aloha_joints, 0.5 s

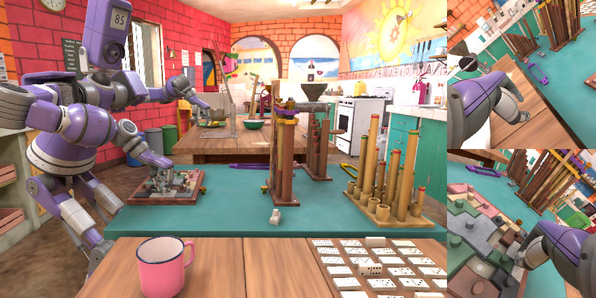R joints 126 66 -117 132 34 -51 68, 466 -179 801, 6 -1 -100, 94 34 5, 4, tips 15 33 125, 16 60 127, 7 45 63, -10 43 56. L joints 62 86 -15 140 67 -84 60, 421 300 951, 0 0 -100, -99 -16 0, 14, tips 15 -26 125, 15 -67 125, 6 -44 74, -10 -40 66. Torso joints 330. Base. Camera 901 -939 1128, -28 93 -22, 96 29 -1
[1.079, 1.498, -0.255, 2.443, 1.162, -1.458, 1.043, 0.15, 0.015, -0.026, 0.125, 0.015, -0.067, 0.125, 0.006, -0.044, 0.074, -0.010, -0.040, 0.066, 2.204, 1.148, -2.045, 2.300, 0.600, -0.890, 1.192, 0.04, 0.015, 0.033, 0.125, 0.016, 0.060, 0.127, 0.007, 0.045, 0.063, -0.010, 0.043, 0.056, 0.330, 0.000, 0.000, 0.000]

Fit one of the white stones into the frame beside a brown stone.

[1.079, 1.497, -0.255, 2.443, 1.162, -1.459, 1.043, 0.15, 0.016, -0.026, 0.125, 0.015, -0.067, 0.125, 0.007, -0.044, 0.073, -0.010, -0.041, 0.065, 2.202, 1.147, -2.045, 2.298, 0.598, -0.889, 1.193, 0.14, 0.015, 0.025, 0.124, 0.015, 0.065, 0.125, 0.007, 0.043, 0.070, -0.010, 0.040, 0.063, 0.330, 0.000, 0.000, 0.000]
